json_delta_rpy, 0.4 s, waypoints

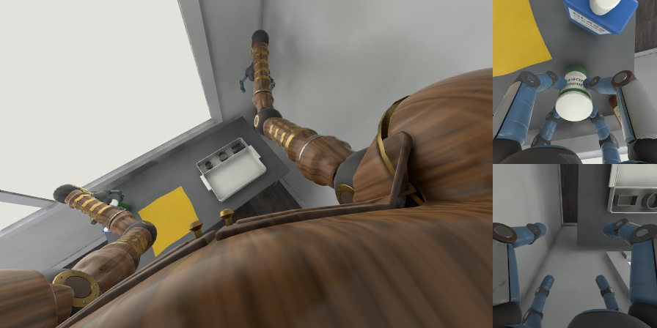R 836 -371 353, 0 0 -100, 50 86 0, 134, tips 0 -77 179, 77 0 179, 0 77 179, -77 0 179. L 526 632 109, -1 0 -100, -70 71 0, 51, tips 0 33 176, 34 1 176, 0 -37 177, -36 1 177. Base. Camera 95 -19 1087, 38 -15 -91, -36 -93 0

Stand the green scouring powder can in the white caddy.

{"right": {"position": {"x": -0.1, "y": -0.1, "z": 0.0}, "thumb": {"thumb_x": 0.0, "thumb_y": 0.5, "thumb_z": -0.2}, "index": {"index_x": 0.3, "index_y": 0.0, "index_z": -0.6}, "middle": {"middle_x": 0.0, "middle_y": 0.3, "middle_z": -0.6}, "ring": {"ring_x": -0.3, "ring_y": 0.0, "ring_z": -0.6}}, "left": {"position": {"x": 2.7, "y": -14.0, "z": 41.2}, "grip": 0.19, "thumb": {"thumb_x": 0.0, "thumb_y": -21.8, "thumb_z": -12.3}, "index": {"index_x": -32.0, "index_y": 0.0, "index_z": -18.0}, "middle": {"middle_x": -0.9, "middle_y": 35.3, "middle_z": -18.9}, "ring": {"ring_x": 34.5, "ring_y": -1.3, "ring_z": -18.8}}, "base": {"forward": 0.0, "left": 0.1, "turn_left": 0.0}}
